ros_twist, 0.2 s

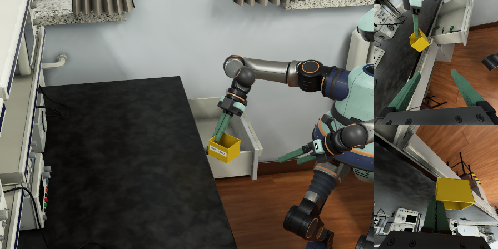R 487 -365 284, 67 -6 -74, 8 100 0, 1. L 478 -91 303, 4 -75 -66, -84 34 -43, 80. Camera 1763 427 1306, -68 -49 -54, -58 81 0

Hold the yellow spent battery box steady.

right_twist: {linear: {x: 0.033, y: 0.170, z: -0.089}, angular: {x: 0.04, y: 0.03, z: 0.27}}
right_gripper: {position: 0.000}
left_twist: {linear: {x: 0.039, y: -0.034, z: -0.084}, angular: {x: -0.48, y: 0.42, z: 0.32}}
left_gripper: {position: 0.080}
